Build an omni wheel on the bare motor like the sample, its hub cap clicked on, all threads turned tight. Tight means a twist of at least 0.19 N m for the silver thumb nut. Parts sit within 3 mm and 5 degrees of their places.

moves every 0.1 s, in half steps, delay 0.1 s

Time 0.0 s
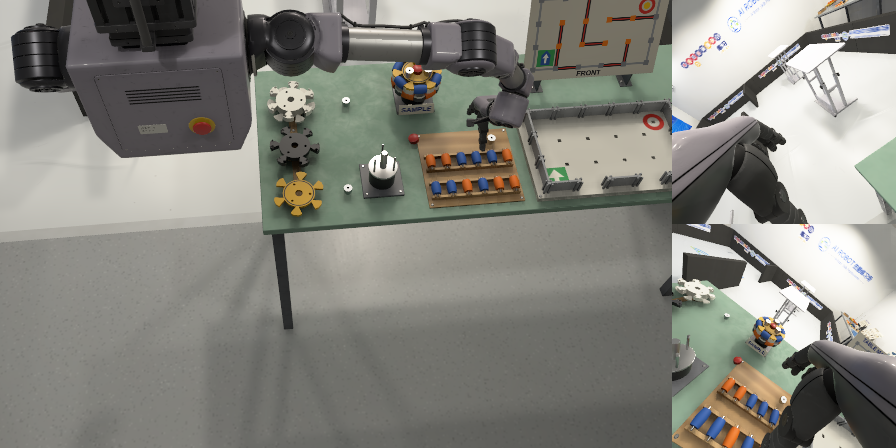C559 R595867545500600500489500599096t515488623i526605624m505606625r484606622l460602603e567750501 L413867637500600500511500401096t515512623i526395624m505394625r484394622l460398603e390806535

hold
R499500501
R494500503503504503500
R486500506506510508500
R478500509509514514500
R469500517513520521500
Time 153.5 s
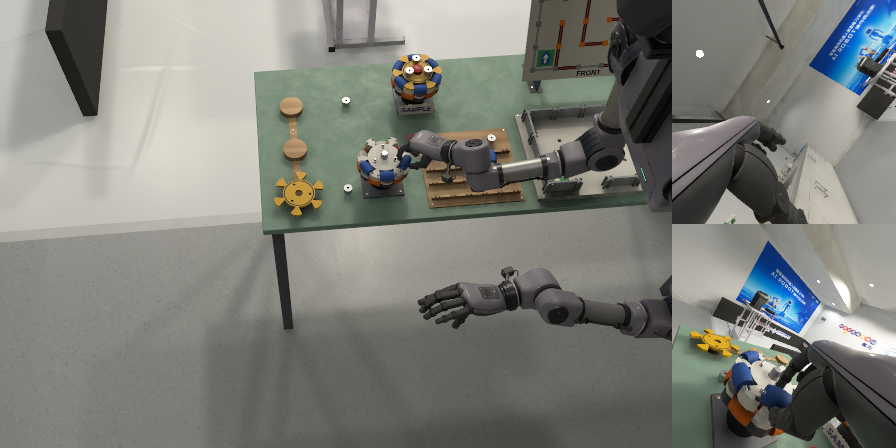C559 R553903545463591517426460555012t516528624i522565625m505545563r488543556l472541551e669859524 L562863412431565469570571493096t515512623i526395624m505394625r484394622l460398603e693857409

R500510500
R500512500
R500512500
R500510500
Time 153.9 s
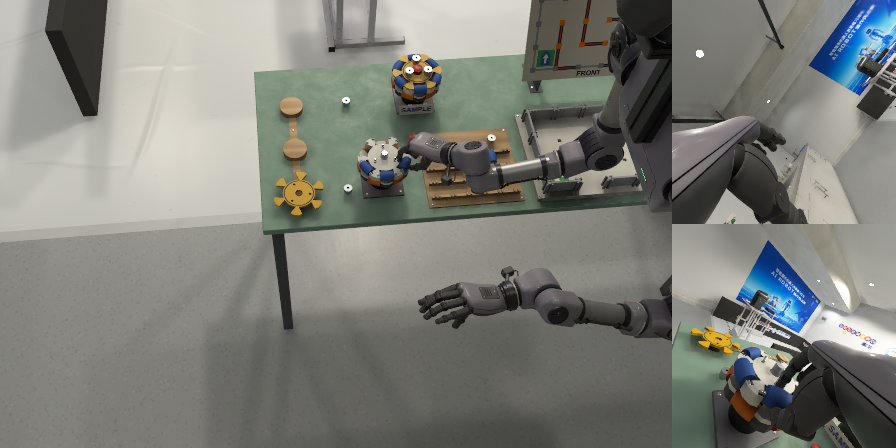C559 R553905545463591517426460555011t515528624i522565625m505545563r488543556l472541551e669859525 L562863412431565469570571493096t515512623i526395624m505394625r484394622l460398603e693857409

R500506500
R500506500
R500500500
hold
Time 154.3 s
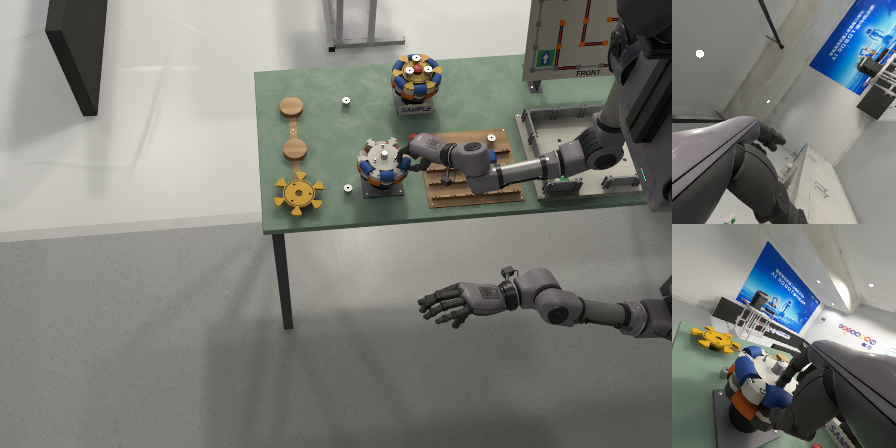C559 R553906545463591518427459554011t515528624i522564625m505545563r488543556l472541551e669859525 L562863412431565469570571493096t515512623i526395624m505394625r484394622l460398603e693857409

hold
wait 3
Rt501506499i499493498
Rt500501500i500499500
Rt500499500i500501500
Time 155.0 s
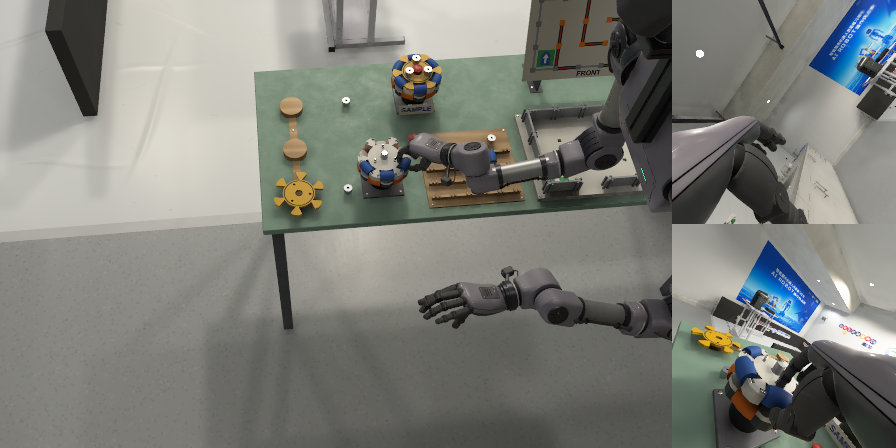C559 R553906545463591517426460555012t515528624i522565625m505545563r488543556l472541551e669859525 L562863412431565469570571493096t515512623i526395624m505394625r484394622l460398603e693857409

hold
Rt500499500i500501500
Ri500501500
Rt500498500i500503500
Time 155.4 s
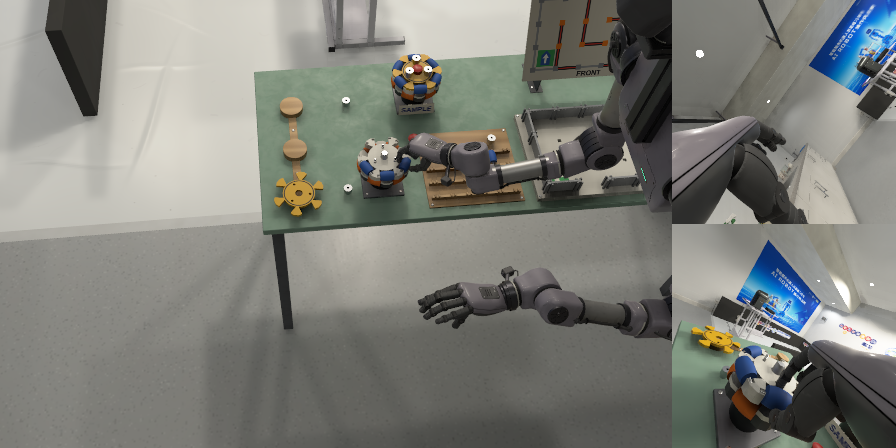C559 R553906545463591517426460555014t514526624i522566626m505545563r488543556l472541551e669859525 L562863412431565469570571493096t515512623i526395624m505394625r484394622l460398603e693857409

Ri500502500
Ri500502500m500500501r500500501l500499501
Rm500499505r500498504l500498503
R500488500
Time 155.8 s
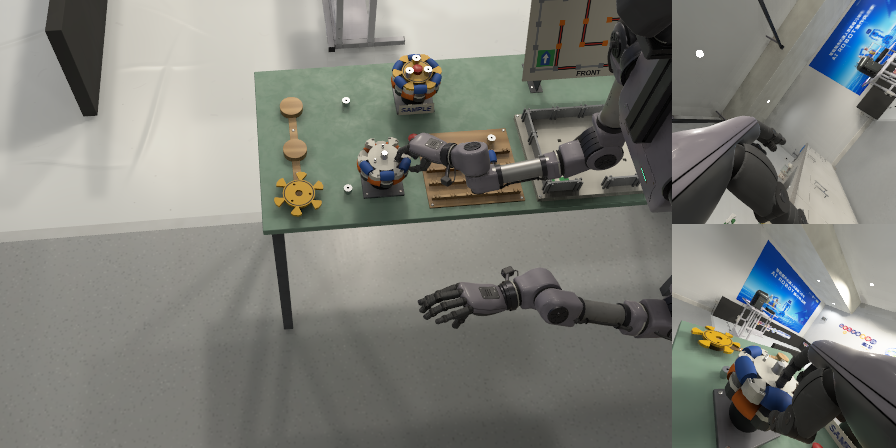C559 R553906545463591517426460555017t514524624i522568626m505545563r488543556l472540551e669859525 L562863412431565469570571493096t515512623i526395624m505394625r484394622l460398603e693857409

R503464500i500501500r500499503
R514448505499498499500t501499500m500500502r500500503l500500502
R536454514497494494500m500500504r500499504l500499504
R563478526495488490500m500500505r500499504l500499504
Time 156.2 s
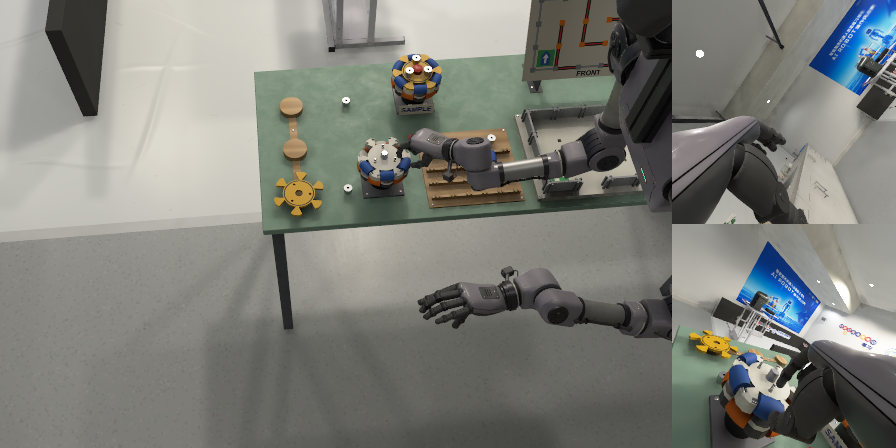C559 R554900545463591517426460554017t514524624i522569626m505544568r488541560l473539554e671859524 L562863412431565469570571493096t515512623i526395624m505394625r484394622l460398603e693857409

R591506538495480485500r500499504l500499504
R608530543495474482500i500501500m500500503
R613542545495472479500r500500502
R615546547495470479500l500500501
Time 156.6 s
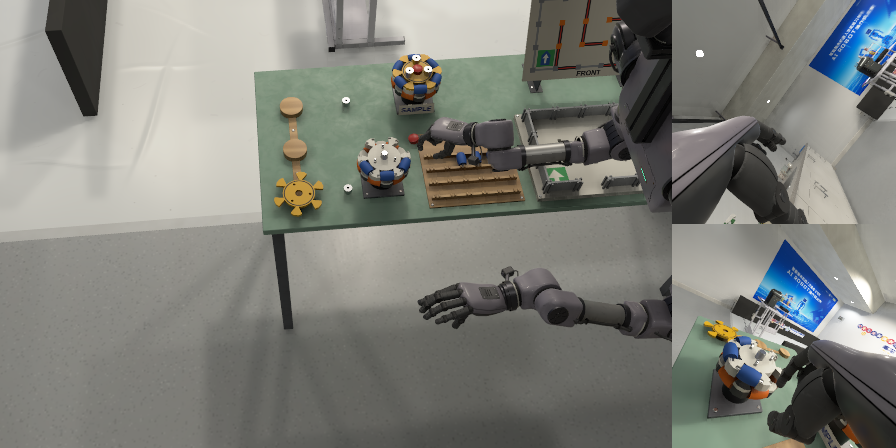C559 R571900552471595509416470545018t515524624i522570626m505543573r489540565l473538559e687856533 L562863412431565469570571493096t515512623i526395624m505394625r484394622l460398603e693857409

R615548547495470476500
R615548547498470476500
R612546544499472477500
R608546543499474477500
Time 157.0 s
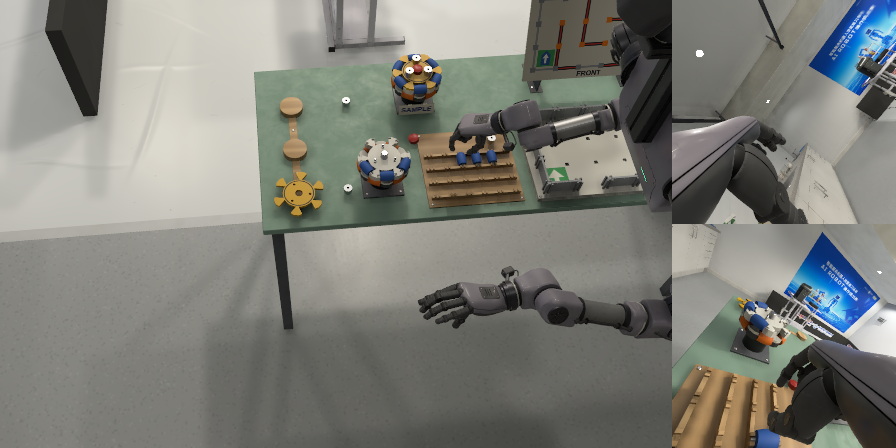C559 R596910561485599501405485526018t515524624i523570626m505543574r489540566l473538559e705845555 L562863412431565469570571493096t515512623i526395624m505394625r484394622l460398603e693857409

R596544537499478480500
R575540528499482486500
R549536518500488492500
R524526509
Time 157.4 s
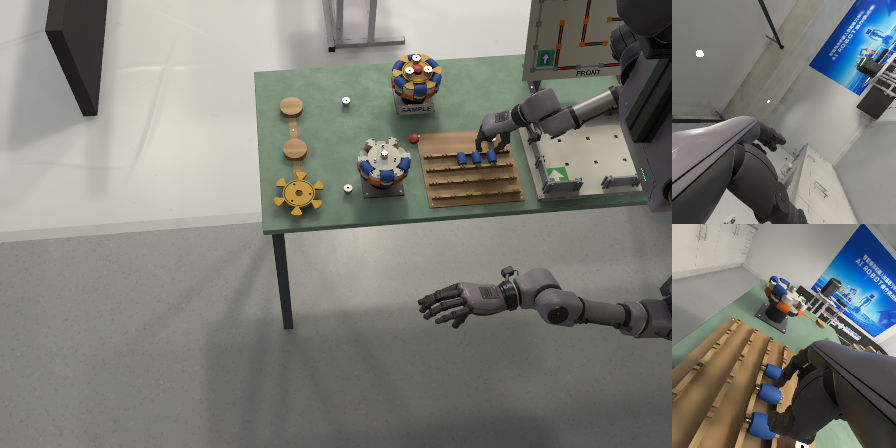C559 R616919569499600500400499510018t515524624i523570626m505543574r489540566l473538559e713833569 L562863412431565469570571493096t515512623i526395624m505394625r484394622l460398603e693857409

hold
R501504501
hold
hold
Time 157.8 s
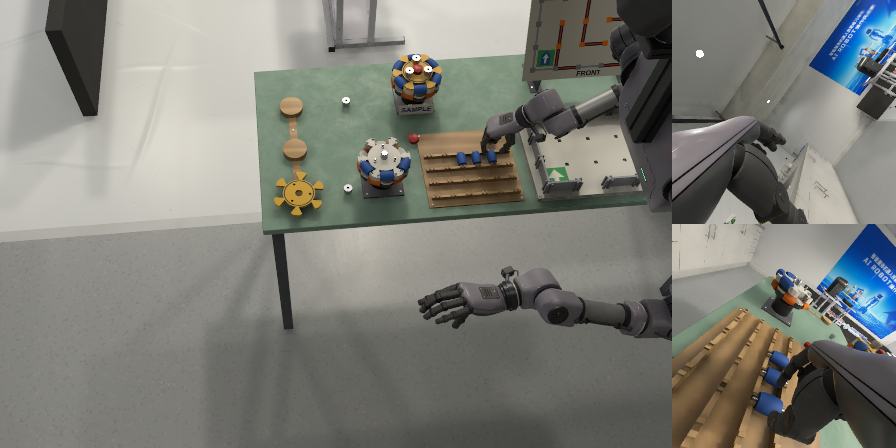C559 R620923570500600500400500508018t515524624i523570626m505543574r489540566l473538559e713832570 L562863412431565469570571493096t515512623i526395624m505394625r484394622l460398603e693857409

hold
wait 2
R500514500
R500528500501498499500
R500534497
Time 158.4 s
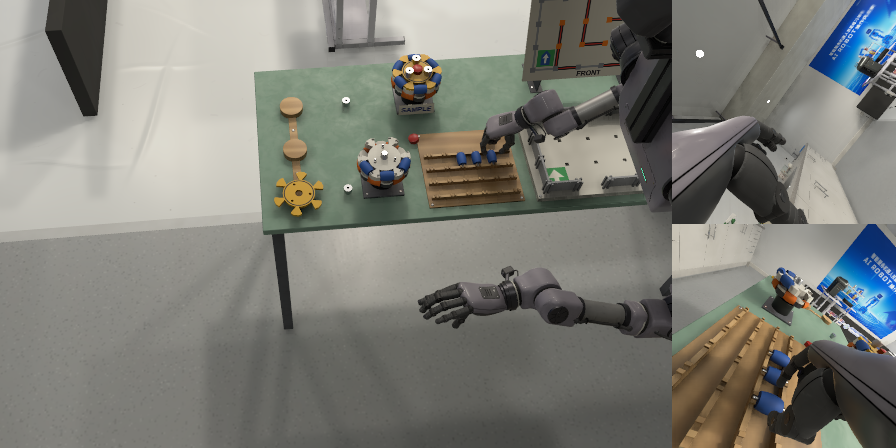C559 R619924570500600500400500508018t515524624i523570626m505543574r489540566l473538559e713833569 L562863412431565469570571493096t515512623i526395624m505394625r484394622l460398603e693857409

R500528497
R500516500
hold
hold
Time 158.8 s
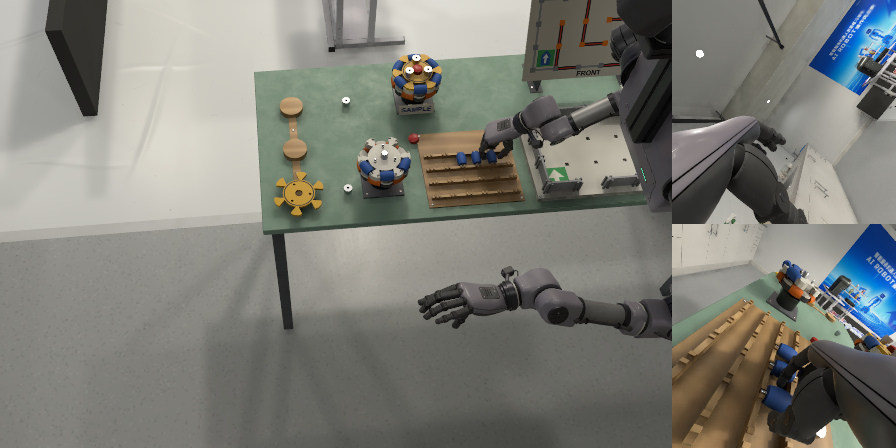C559 R620929570501600500400501507018t515524624i522570625m505543574r489540566l473538559e711836565 L562863412431565469570571493096t515512623i526395624m505394625r484394622l460398603e693857409

Ri500499500
Rt500503500i500496500
R500502500
Rt500503500i500496500
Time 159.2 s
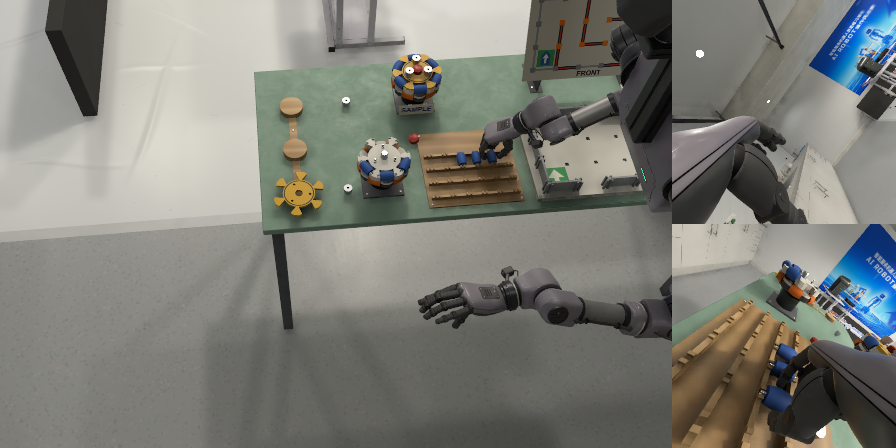C559 R619929570501600500400501507016t515525624i522567625m505543574r489540566l473538559e711836565 L562863412431565469570571493096t515512623i526395624m505394625r484394622l460398603e693857409

Rt500503500i500496500
Ri500501500
Rt500501500i500497499
Rt500506499i499493498m500500498r500500498l500500498
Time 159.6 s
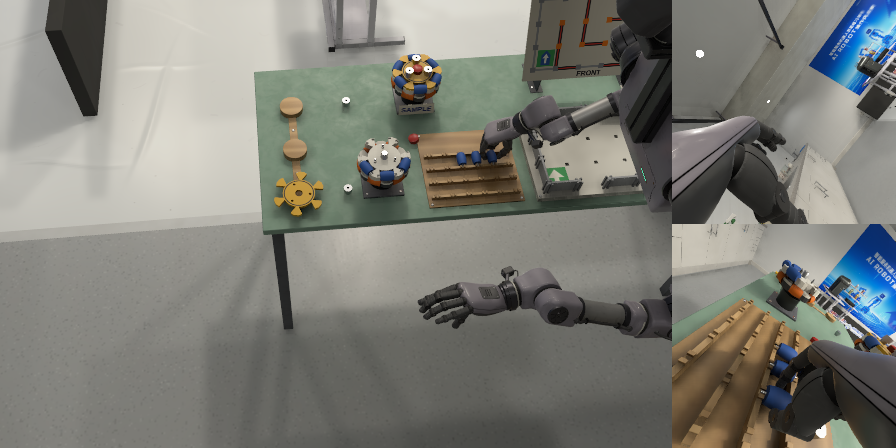C559 R619929570501600500400501507013t515527624i522566626m505543574r489540566l473538559e711837565 L562863412431565469570571493096t515512623i526395624m505394625r484394622l460398603e693857409

Rt501510497i499487496m500500497r500500497
Rt501511497m500500497l500500497
Rt502512497i499488496m500500497r500500497
R500498500m500500497r500500497l500500498
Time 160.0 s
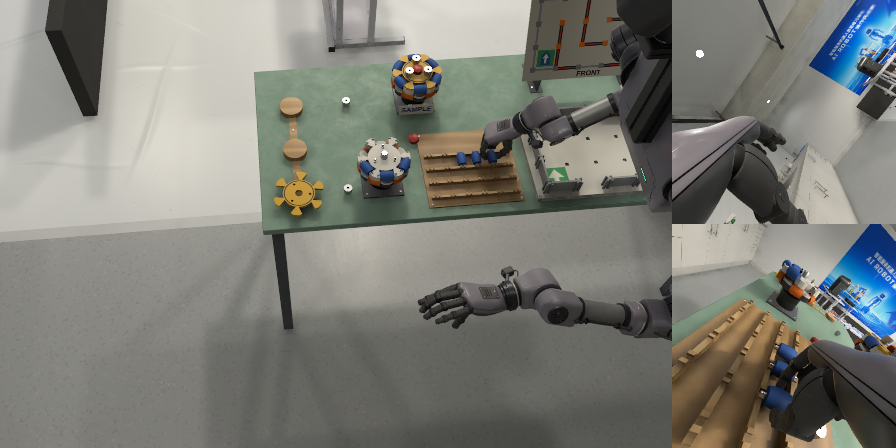C559 R619929570501600500400501507011t515528624i522564625m505543571r489540563l473538557e711837565 L562863412431565469570571493096t515512623i526395624m505394625r484394622l460398603e693857409

R500492500m500500497l500500498
R499476501m500500497r500500497l500500498
R494458500
R474442498499496504500i499489497m500500497r500501497l500501498
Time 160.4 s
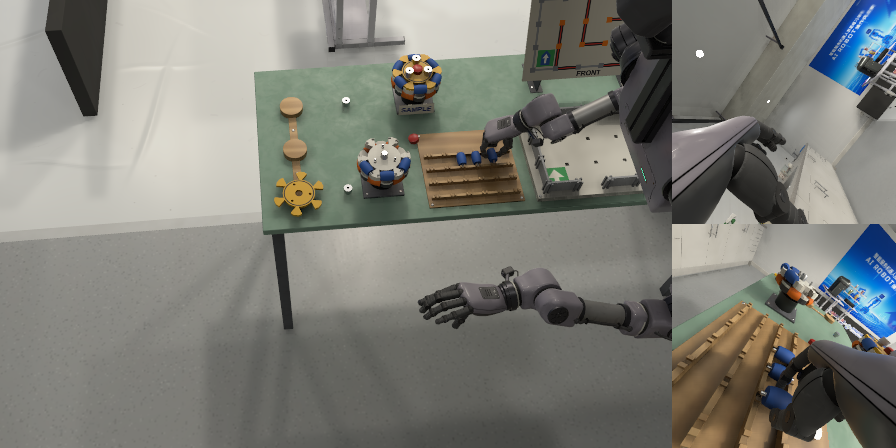C559 R619926570501600500400501507011t515527624i522564625m505543567r489540560l473538555e711835567 L562863412431565469570571493096t515512623i526395624m505394625r484394622l460398603e693857409

R449436493499490510500
R425440490498484514500
R410452488496480516500m500501498r500501498l500501498
R400460487495476517500
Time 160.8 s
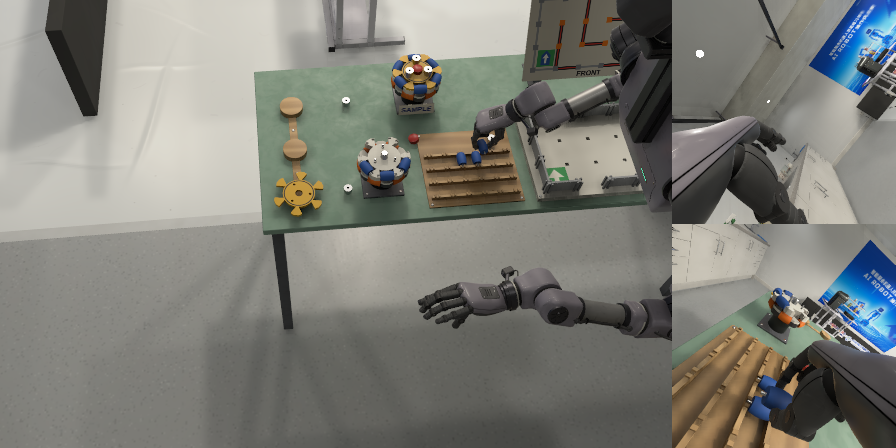C559 R607914568493600499400493499011t515527624i522564625m505544565r488541557l473539553e709832574 L562863412431565469570571493096t515512623i526395624m505394625r484394622l460398603e693857409

R396462488495476520500
R396464488495476520500
R396466488494474519500
R395464490491474519500
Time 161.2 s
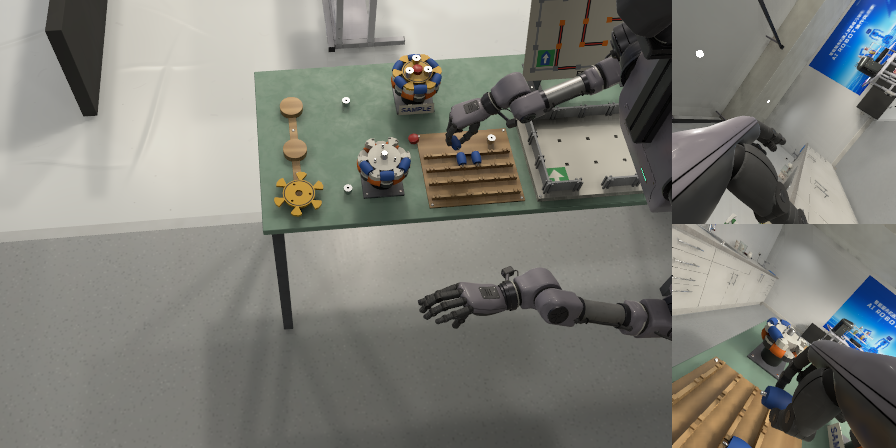C559 R586906565481598493404480482012t515527624i522564625m505544563r488542556l472539551e697837579 L562863412431565469570571493096t515512623i526395624m505394625r484394622l460398603e693857409

R398464490491476519500
R396466488491478519500
R399472488492480514500
R412484492492482512500
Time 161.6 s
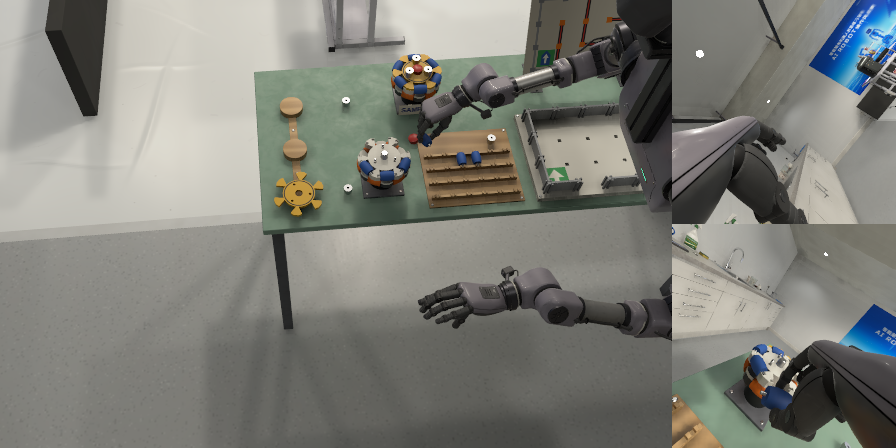C559 R564899562470594483412466468012t515527624i522564625m505544563r488542556l472539551e679841583 L562863412431565469570571493096t515512623i526395624m505394625r484394622l460398603e693857409

R428496493493486510500
R457512496496492504500
R481524496
R496520499
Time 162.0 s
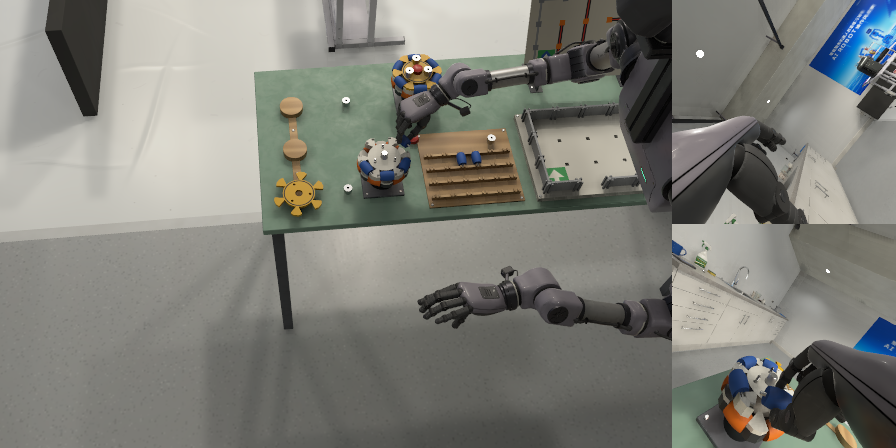C559 R551899561467592477416461462012t515527624i522564625m505544563r488542556l472539551e665844581 L562863412431565469570571493096t515512623i526395624m505394625r484394622l460398603e693857409

hold
hold
hold
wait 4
R500502497500502500500
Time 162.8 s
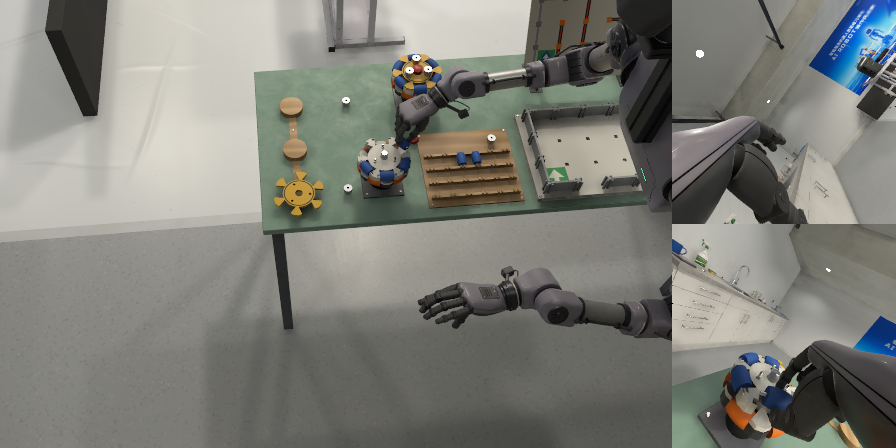C559 R550901561468592477416461462012t515527624i522564625m505544563r488542556l472539551e664845579 L562863412431565469570571493096t515512623i526395624m505394625r484394622l460398603e693857409

R500504497
R500508497
R500508500
R499510501
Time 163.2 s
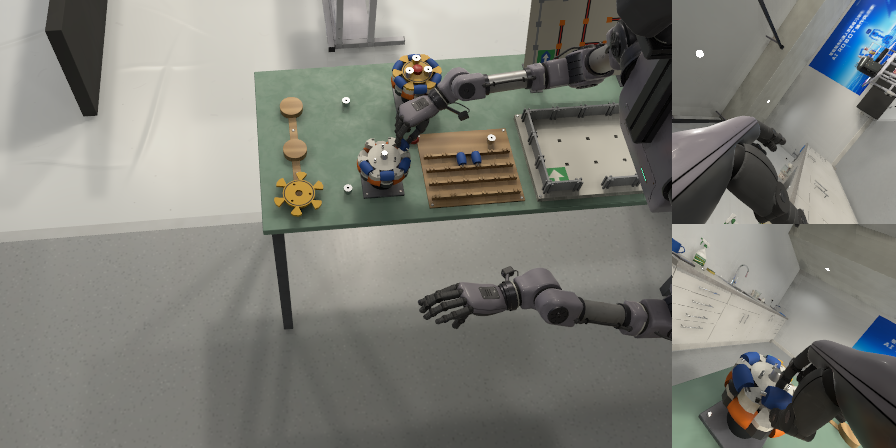C559 R550902560467592477416461463012t515527624i522564625m505544563r488542556l472539551e664846578 L562863412431565469570571493096t515512623i526395624m505394625r484394622l460398603e693857409

R500510503
R500510500
R501510499
R501512499
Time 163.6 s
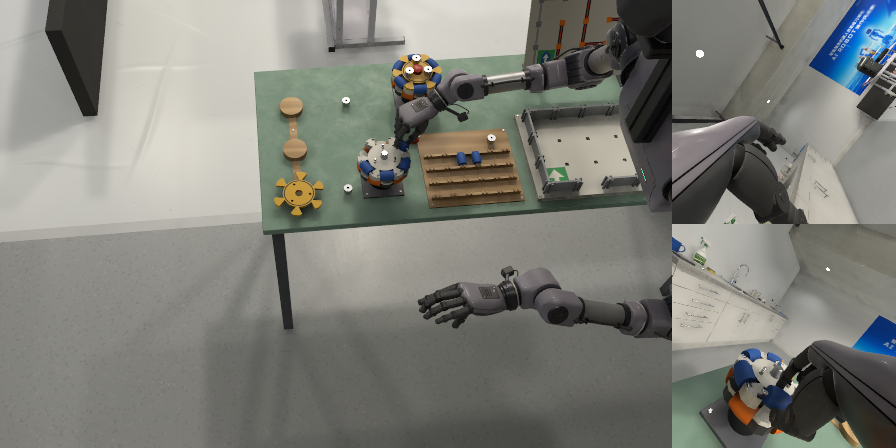C559 R550904561467592477416461463012t514528624i522564625m505544563r488542556l472539551e663846577 L562863412431565469570571493096t515512623i526395624m505394625r484394622l460398603e693857409

R501500499
hold
hold
Rt504512497m500501499r500501500l500501499
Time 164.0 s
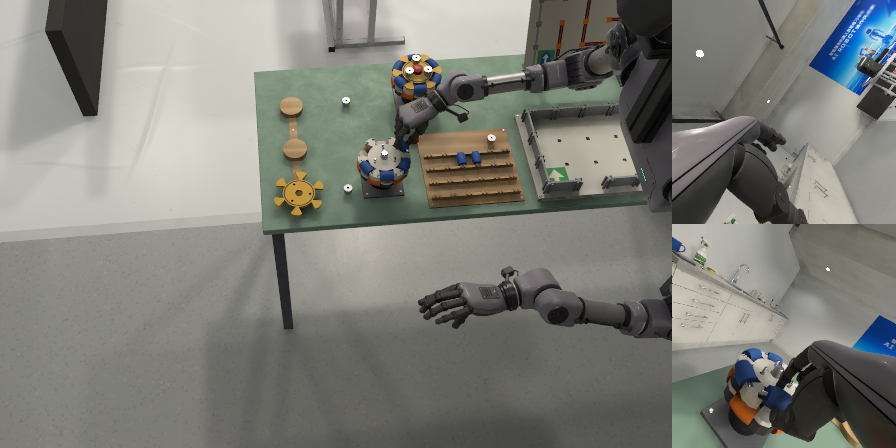C559 R550904560467592477416461463012t514528624i522564625m505544563r488542556l472539551e663846577 L562863412431565469570571493096t515512623i526395624m505394625r484394622l460398603e693857409

R500500500
hold
R500500500501502501500
R501500499506504505500
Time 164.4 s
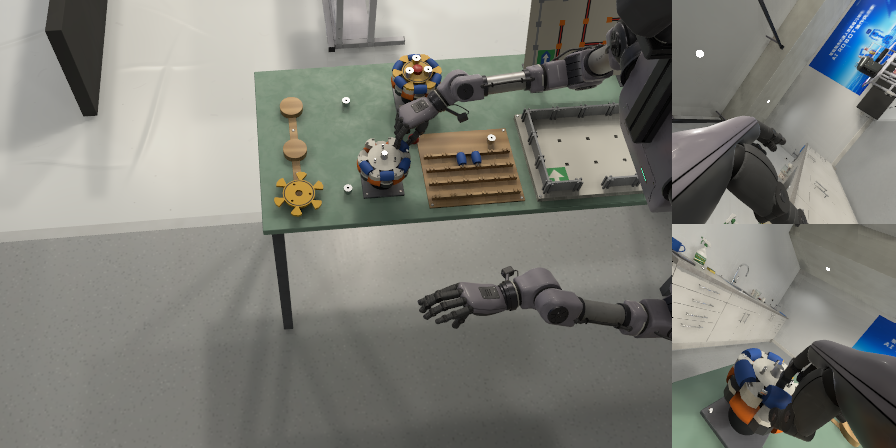C559 R550904561467592477416461463012t515527624i522564625m505545562r488543556l472540550e663846577 L562863412431565469570571493096t515512623i526395624m505394625r484394622l460398603e693857409

R503500497510508510500
R501502496
R500504497
R499506501
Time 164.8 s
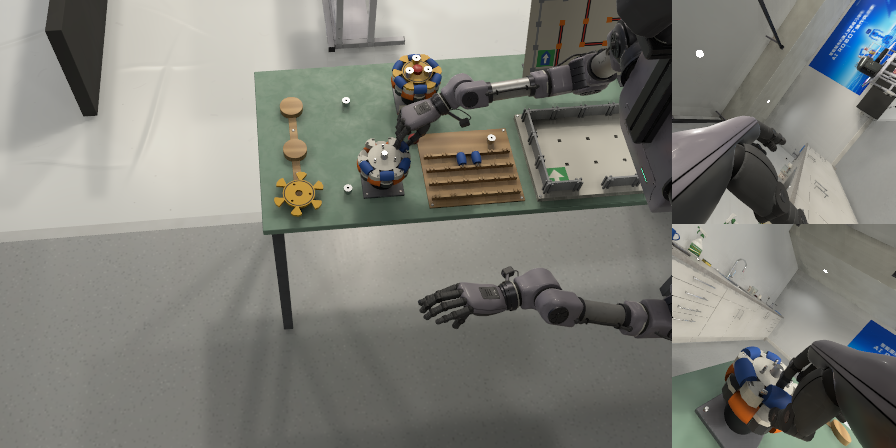C559 R550905560462591483416459464012t516528624i522564625m505545562r488543556l472540550e666848575 L562863412431565469570571493096t515512623i526395624m505394625r484394622l460398603e693857409

R500508500
R500510500
R500508500
R500500500
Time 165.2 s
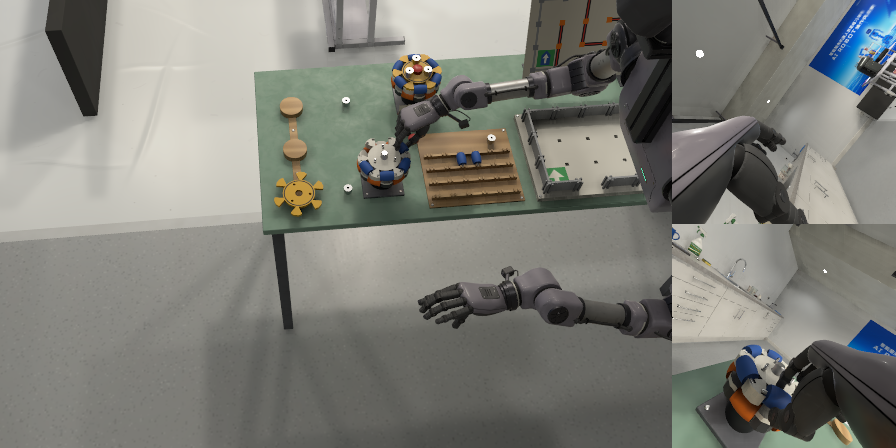C559 R550906560462591483416458464012t516527624i522564625m505545562r488543556l472540550e665848574 L562863412431565469570571493096t515512623i526395624m505394625r484394622l460398603e693857409

Rt501512497
R500500500
hold
hold
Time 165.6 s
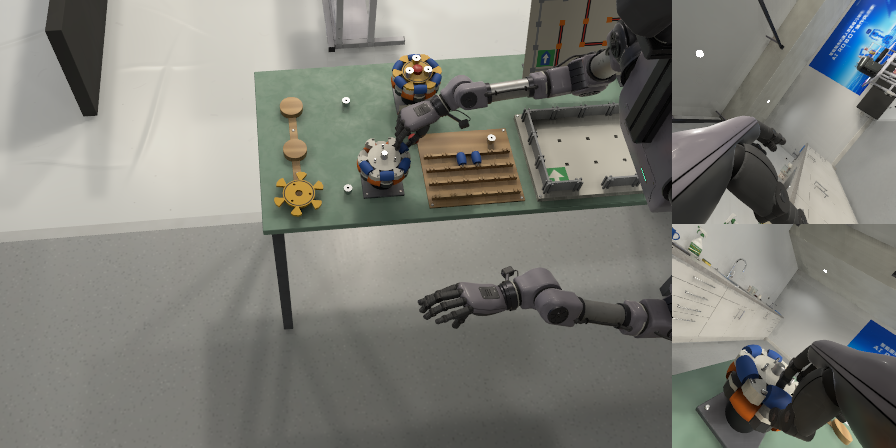C559 R550906560462591483416459464012t515528624i522564625m505545562r488543556l472540550e665848574 L562863412431565469570571493096t515512623i526395624m505394625r484394622l460398603e693857409

hold
Rt501509498i499491497
Rt501504499i500496499
Rt500499500i500501500
hold
Rt500499500i500501500
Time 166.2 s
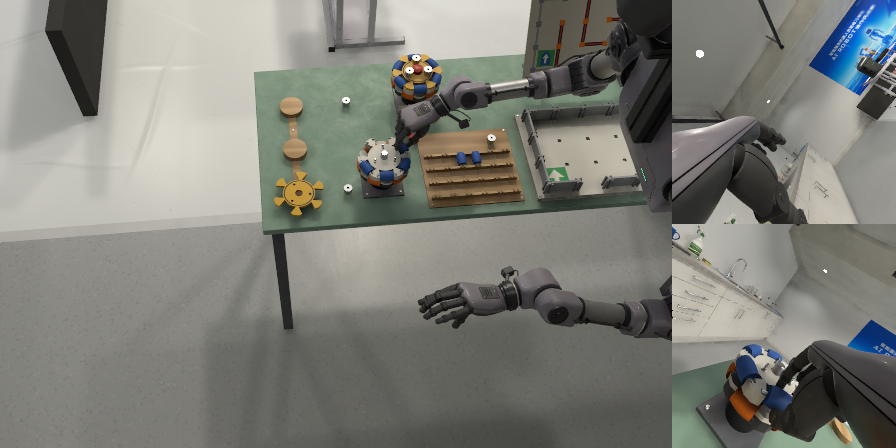C559 R550906560462591483416459464013t515527624i522565625m505545562r488543556l472540550e665848574 L562863412431565469570571493096t515512623i526395624m505394625r484394622l460398603e693857409

Rt500499500i500501500
Rt500497500i500503500
hold
hold
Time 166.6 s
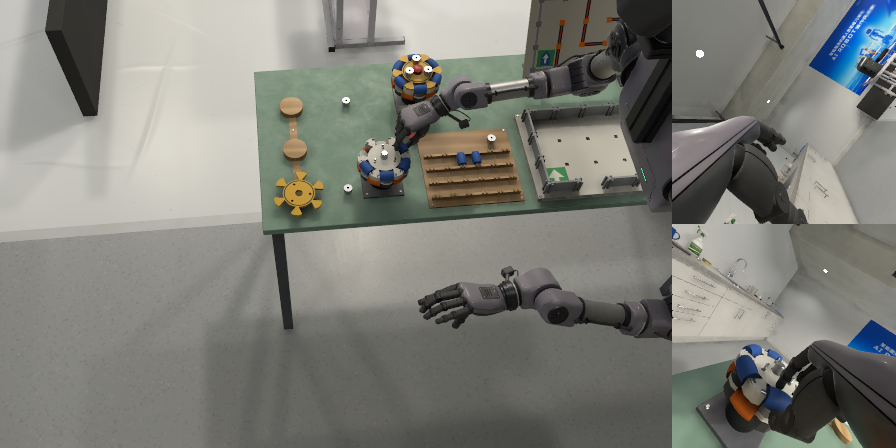C559 R550906560462591483416459464016t515525624i522567626m505545562r488543556l472540550e665848574 L562863412431565469570571493096t515512623i526395624m505394625r484394622l460398603e693857409

Ri500502500m500499505r500498504l500498504
R500498500m500499506r500499505l501497505
R501478501m500500506r500500506l501498506
R504456501501500499500m500500506r500499506l500499505
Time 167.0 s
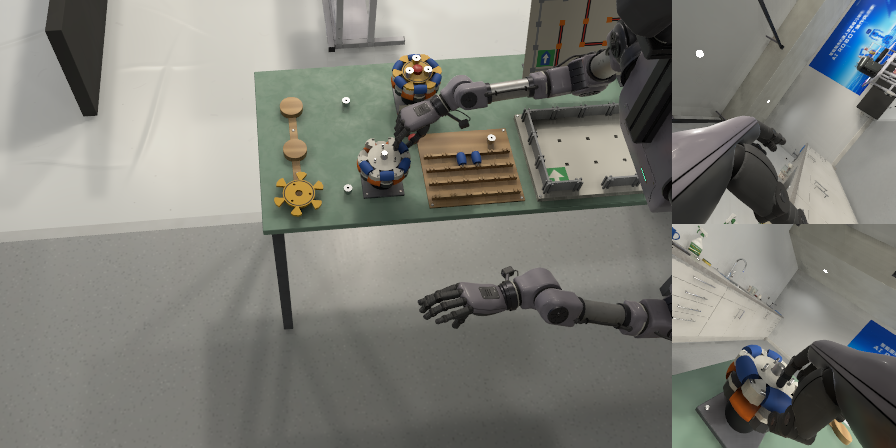C559 R550905560462591483416459464019t515523624i523570626m505544567r488541560l473538554e665848574 L562863412431565469570571493096t515512623i526395624m505394625r484394622l460398603e693857409

R521452503503504497500m500499505l500500504
R541460506504508493500m500499504r500498504
R570484507505514488500m500499503
R591506511506520484500
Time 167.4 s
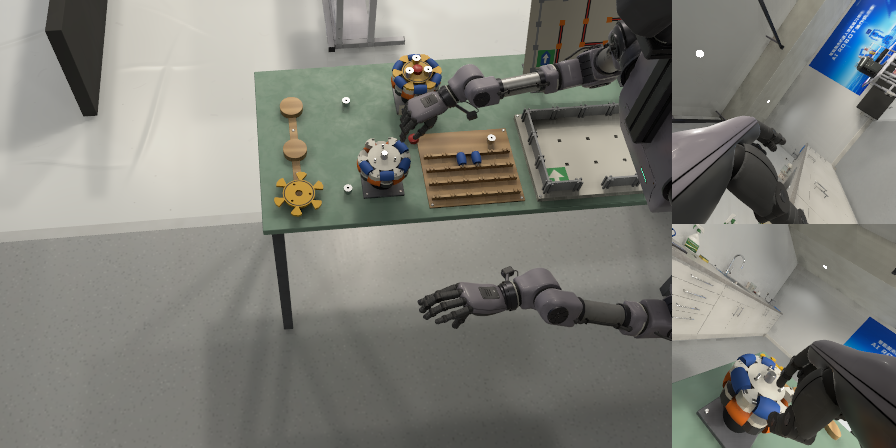C559 R556896561465593486414463466019t515523624i523570626m505544573r489540565l473538559e671845578 L562863412431565469570571493096t515512623i526395624m505394625r484394622l460398603e693857409

R607526512505526480500
R612536511506530476500
R615540514506530473500
R617542515505530474500
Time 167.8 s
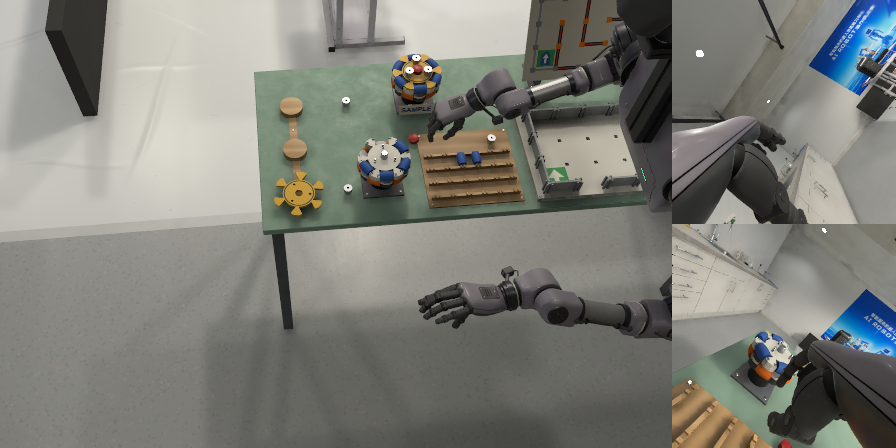C559 R579902564478598496404478483019t515523624i523570626m505543574r489540566l473538559e689841578 L562863412431565469570571493096t515512623i526395624m505394625r484394622l460398603e693857409

R610546517503530476500
R607552514501528476500
R584558510501522479500
R561562510501516484500
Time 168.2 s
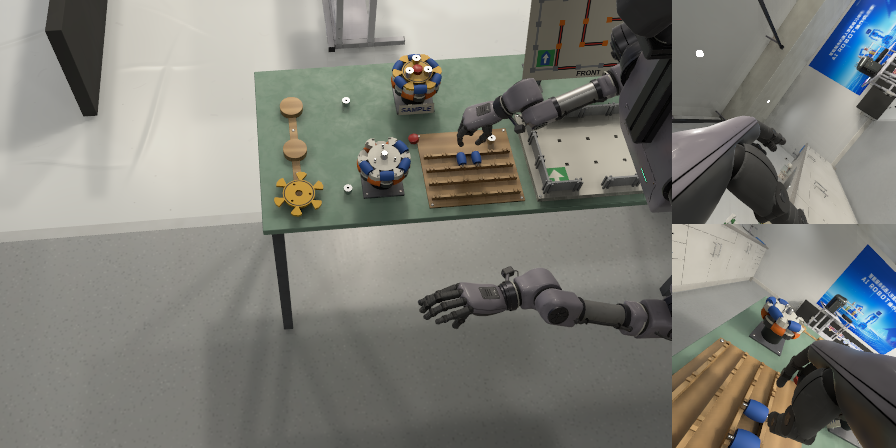C559 R602912568495600500400495502019t515523624i523570626m505543574r489540566l473538559e703836574 L562863412431565469570571493096t515512623i526395624m505394625r484394622l460398603e693857409

R528554505500508492500
R511544502
R501524501
hold
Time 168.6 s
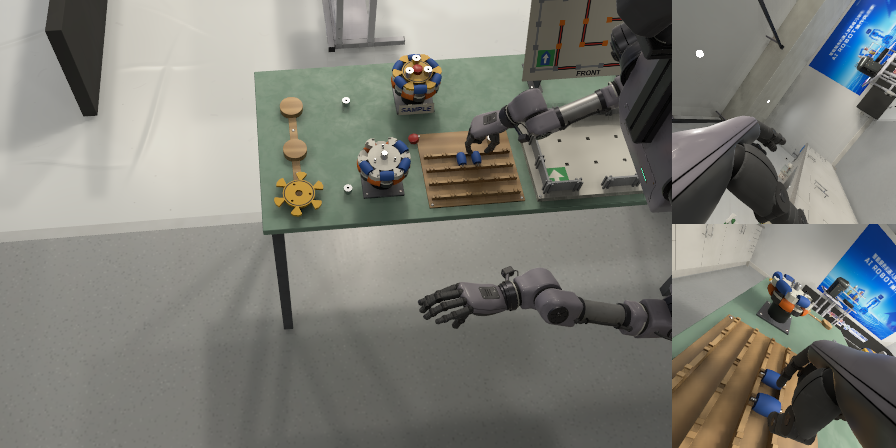C559 R608922569501600500400501508019t515523624i523570626m505543574r489540566l473538559e706839568 L562863412431565469570571493096t515512623i526395624m505394625r484394622l460398603e693857409

R500500500
hold
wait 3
R499514499
R499530499
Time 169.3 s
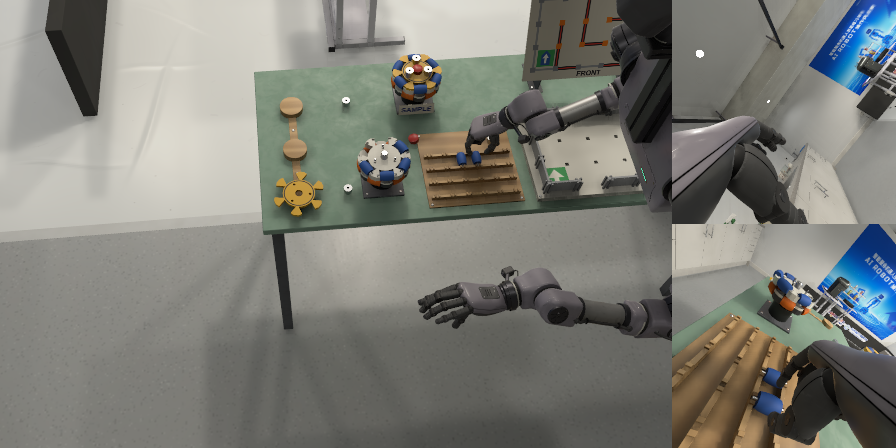C559 R608922569501600500400501508019t515523624i523570626m505543574r489540566l473538559e705839567 L562863412431565469570571493096t515512623i526395624m505394625r484394622l460398603e693857409

R499534499499502501500
R500530500
R500518500501500501500
hold
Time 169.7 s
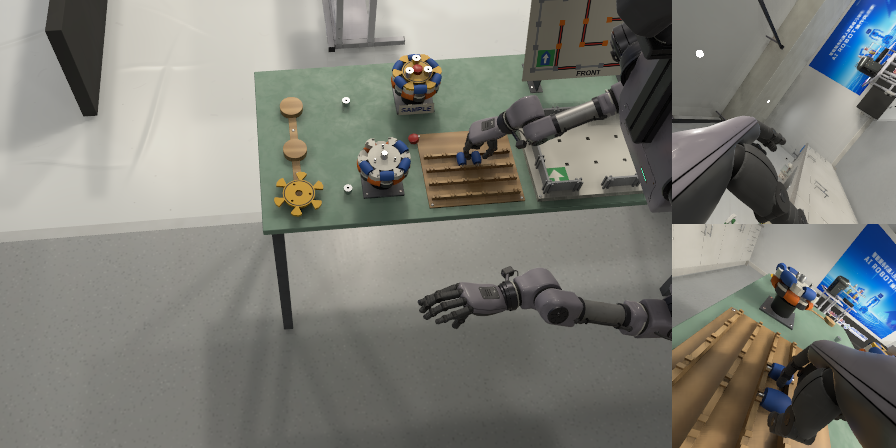C559 R608929569500600500400500508019t515523624i523570626m505543574r489540566l473538559e704842564 L562863412431565469570571493096t515512623i526395624m505394625r484394622l460398603e693857409

hold
Ri500499500
Rt500504500i499496500
hold
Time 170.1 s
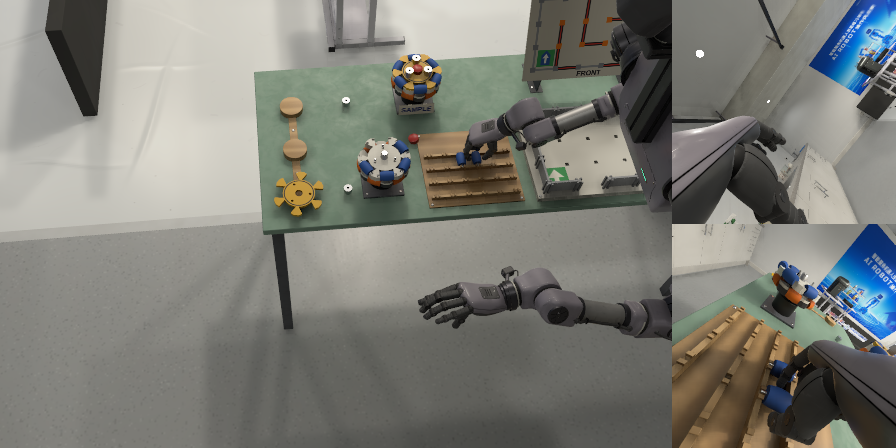C559 R608929568500600501400499508018t515523624i522569625m505543574r489540566l473538559e703843563 L562863412431565469570571493096t515512623i526395624m505394625r484394622l460398603e693857409

Ri499496500
Rt501503500
Rt501501500i500497499
Rt501506499i500493498m500500498r500501498l500500499
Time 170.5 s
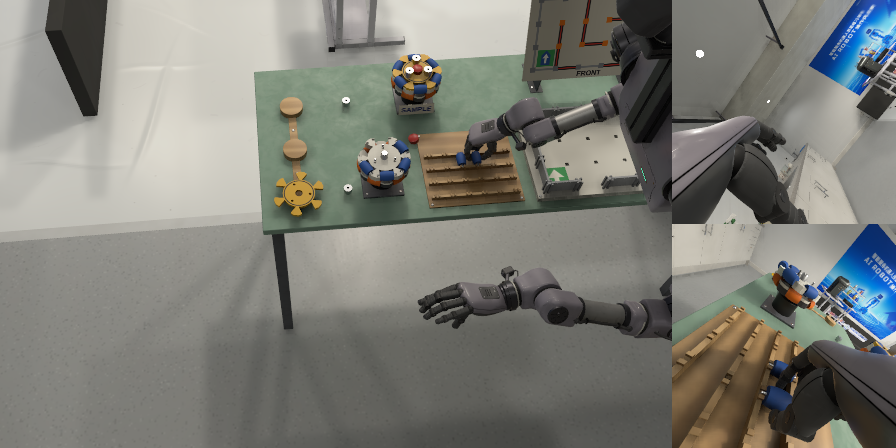C559 R608929568500600501400500508013t515526624i522565626m505543574r489540566l473538559e703843563 L562863412431565469570571493096t515512623i526395624m505394625r484394622l460398603e693857409

Rt501511497i499489496m500500497r500500497l500500497
Rt501512497i499489497m500500497
R500498500t501512497i499489497m500500497r500500497
R499492501m500500497r500500497l500500498
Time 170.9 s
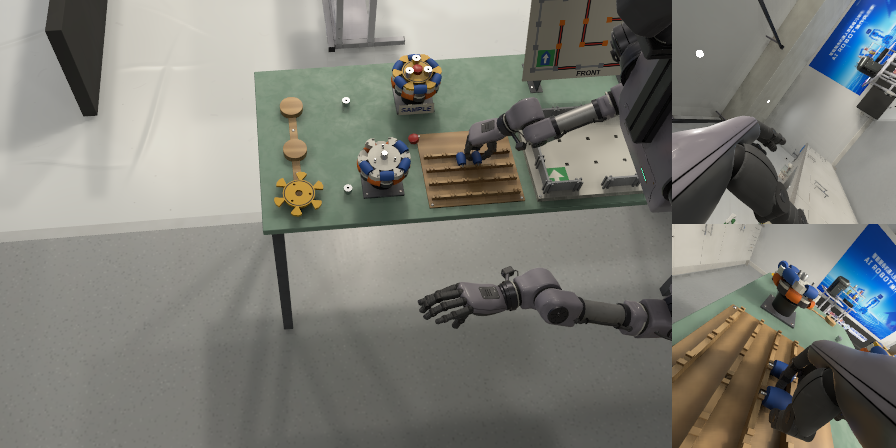C559 R608929568500600501400500508011t514527624i522563625m505543572r489540564l473538557e703843563 L562863412431565469570571493096t515512623i526395624m505394625r484394622l460398603e693857409

R499474501m500500497l500500498
R497456500500502500500m500500497r500500497l500500498
R486440501500512497500m500500497l500501498
R472434501500522494500
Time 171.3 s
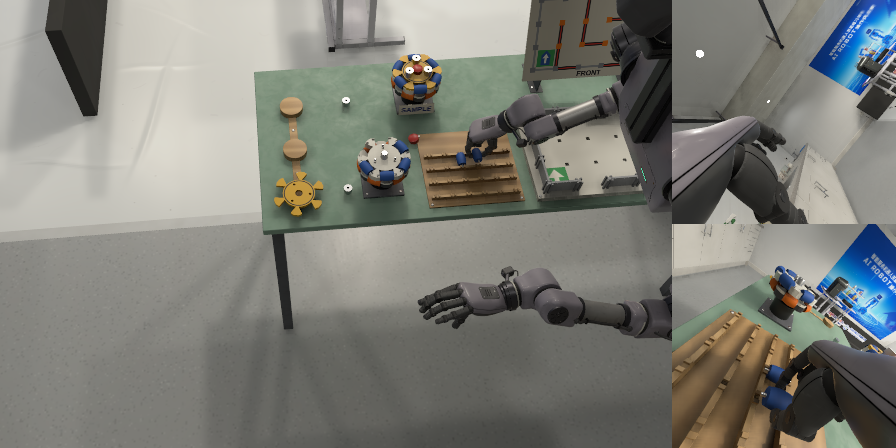C559 R608924568500600501400500509011t514527624i522563625m505543568r489540560l473538554e705841565 L562863412431565469570571493096t515512623i526395624m505394625r484394622l460398603e693857409

R455440499500532492500t503512497m500500497r500501498l500501498
R445452498500536489500
R438464497500538489500
R439472498500538489500m500501498r500501498l500501499
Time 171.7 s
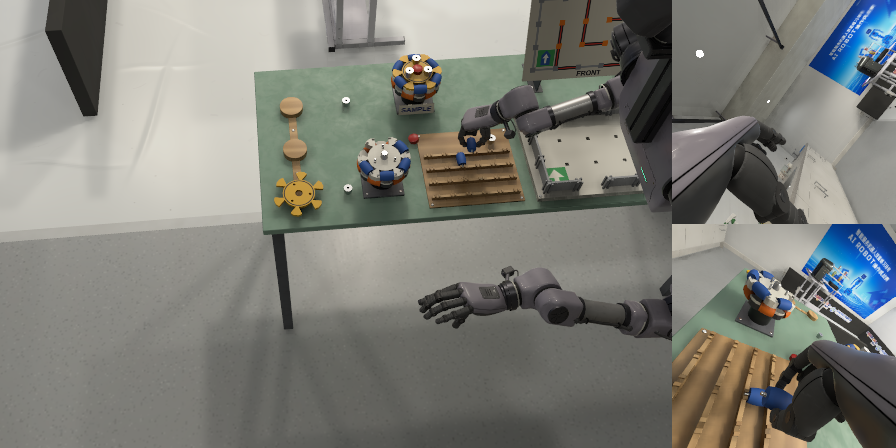C559 R600912568505600499404505529011t514527624i522563625m505543565r488541558l473539552e700843566 L562863412431565469570571493096t515512623i526395624m505394625r484394622l460398603e693857409

R441478499498538490500
R439480498497538489500
R441482499497536489500
R441480499497536492500
